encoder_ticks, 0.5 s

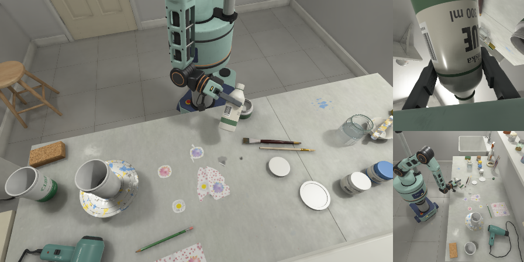R joints -27 52 -2 117 114 77 -43, 438 422 124, -1 99 -17, -59 -14 -79, 57. Torso joints 138. Camera 875 542 665, -43 -31 -85, -53 85 -4
1740,2640,2027,3382,3340,2926,1559,57,138

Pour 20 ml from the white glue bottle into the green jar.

1704,2733,2025,3338,3431,2983,1271,47,139
